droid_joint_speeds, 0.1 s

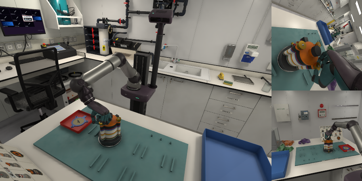R joints 0 50 -3 48 44 85 -128, 683 113 162, 31 14 -94, -41 91 0, 8, tips 17 30 106, 18 63 108, 6 43 69, -10 40 61, -21 40 55. Torso joints 695. Base. Camera 1087 473 661, -81 -35 -47, -43 90 6

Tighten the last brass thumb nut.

[-0.14, -0.26, -0.18, 0.47, 0.16, -0.55, 0.36, 1.00, 0.000, 0.000, 0.000, 0.000, 0.000, 0.000, 0.000, 0.000, 0.000, 0.000, 0.000, 0.000, -0.002, 0.002, -0.013, 0.000, 0.000, 0.000, 0.00]
